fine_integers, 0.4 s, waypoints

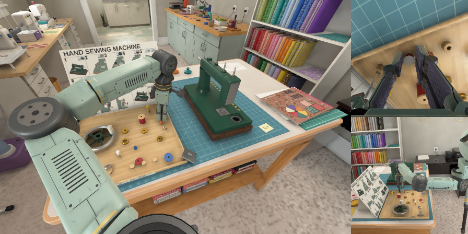R 724 -112 34, 3 8 -100, -94 34 0, 23. Base. Head -17 43. Camera 235 -24 480, 70 -22 -68, -30 -96 0
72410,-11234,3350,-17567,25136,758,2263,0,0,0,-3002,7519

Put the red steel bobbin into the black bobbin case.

72324,-11382,4060,-17557,25121,748,1769,0,0,0,-3002,7519
